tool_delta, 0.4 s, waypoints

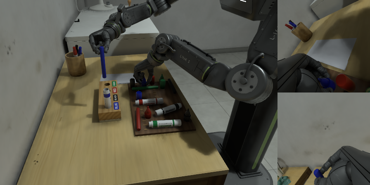R -121 234 616, 25 34 -91, -96 0 -26, 2, tips 14 29 105, 14 50 105, 6 38 53, -9 36 47, -18 35 42. L 16 414 732, 1 100 -1, 89 -1 -45, 15, tips 13 -25 104, 20 -53 105, 6 -53 105, -9 -34 52, -17 -33 47. Base. Camera 1195, -1 54 84, 100 1 0

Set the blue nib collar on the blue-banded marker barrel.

R500500500500500500498t501510497i501491497r500500500l501499501 L458507457500500499485t501490497i499507498m500506498r500500497l500500498 B500500500
